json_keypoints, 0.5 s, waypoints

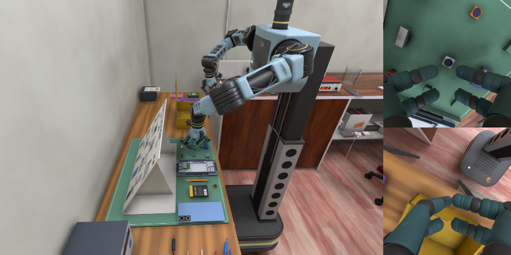R 271 -291 140, -12 -7 -99, -51 86 0, 0, tips 1 0 133, 19 13 106, -19 13 105, -19 -12 105. L 385 87 19, 1 2 -100, -87 -49 -2, 19, tips 19 17 109, 19 -18 109, -19 -18 109, -19 18 109. Base. Camera 458 913 676, -5 -84 -54, -100 5 2
{"right": {"points": [285.5, -282.7, 259.2, 275.8, -300.1, 140.4, 265.7, -282.9, 140.4], "thumb": [0.9, 0.0, 132.6], "index": [18.6, 13.0, 105.9], "middle": [-18.6, 12.5, 105.4], "ring": [-18.6, -12.4, 105.2]}, "left": {"points": [383.9, 84.5, 139.2, 367.8, 77.6, 18.9, 401.8, 96.8, 19.6], "thumb": [18.6, 17.4, 108.7], "index": [18.6, -17.8, 109.1], "middle": [-18.6, -17.9, 109.1], "ring": [-18.6, 17.9, 109.1]}, "base": [0.0, 0.0, 0.000]}

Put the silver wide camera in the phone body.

{"right": {"points": [285.6, -282.6, 259.2, 275.8, -300.0, 140.5, 265.7, -282.7, 140.5], "thumb": [0.8, -0.1, 132.6], "middle": [-18.6, 13.0, 105.2], "ring": [-18.6, -11.9, 105.7]}, "left": {"points": [384.5, 83.8, 127.3, 368.5, 76.9, 7.0, 402.5, 96.0, 7.7], "index": [18.6, -17.9, 109.0], "middle": [-18.6, -18.0, 109.0], "ring": [-18.6, 18.0, 109.0]}, "base": [-0.1, 0.1, 0.000]}
